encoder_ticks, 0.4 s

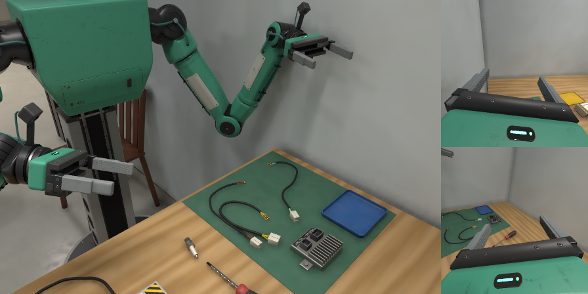R joints 20 30 -9 124 -114 53 -37, 596 -158 1158, 65 74 -15, 73 -57 37, 110. L joints 20 22 30 128 -130 73 -15, 578 431 1246, 98 -19 -7, -20 -98 -5, 110. Torso joints 708. Camera 1061 -300 1499, -67 52 -53, 62 79 0
2281,2391,1951,3454,752,2655,1622,110,2281,2300,2391,3508,570,2880,1874,110,708

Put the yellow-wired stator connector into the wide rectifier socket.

2281,2391,1951,3454,752,2655,1621,110,2287,2300,2343,3491,650,2775,1812,110,709
